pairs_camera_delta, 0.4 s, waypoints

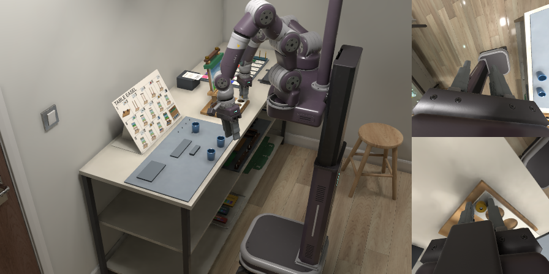R 223 -248 2621, 0 83 56, 46 50 -74, 31. L 103 -8 1720, 19 90 38, -57 -21 79, 40. Base. Camera 2112, 0 -83 -56

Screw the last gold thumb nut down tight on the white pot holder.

R: position x=+0 y=+0 z=-1 rotation rx=+0.0 ry=-40.7 rz=-27.3 | L: position x=+0 y=+0 z=+0 | base forward=+0 left=+0 turn_left=+0.0
